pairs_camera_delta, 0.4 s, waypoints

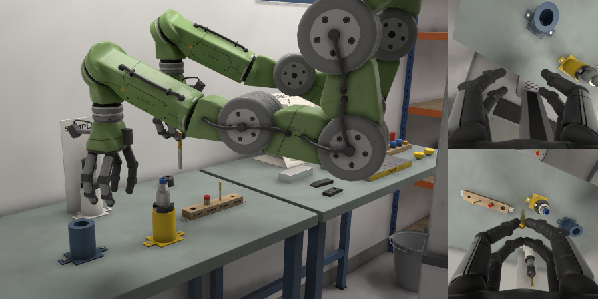R -126 -37 1141, 0 97 26, -47 23 -85, 4, tips 18 -11 146, 18 9 145, -18 6 144, -18 -5 144. L -227 87 930, -1 97 25, 31 -23 92, 57, tips 18 37 147, 18 -37 146, -18 -36 146, -18 36 146. Base. Camera 1362, 1 -97 -25

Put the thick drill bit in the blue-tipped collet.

R: position x=-38 y=+7 z=-54 rotation rx=-0.1 ry=-0.6 rz=+0.5 grip=-4 thumb thumb_x=+0 thumb_y=+12 thumb_z=-5 index index_x=+0 index_y=-17 index_z=-8 middle middle_x=+0 middle_y=-13 middle_z=-6 ring ring_x=+0 ring_y=+13 ring_z=-6 | L: rotation rx=+0.0 ry=+0.1 rz=-0.1 grip=-1 thumb thumb_x=+0 thumb_y=+0 thumb_z=+0 index index_x=+0 index_y=+0 index_z=+0 middle middle_x=+0 middle_y=+0 middle_z=+0 ring ring_x=+0 ring_y=+0 ring_z=+0 | base forward=+0 left=+0 turn_left=+0.0
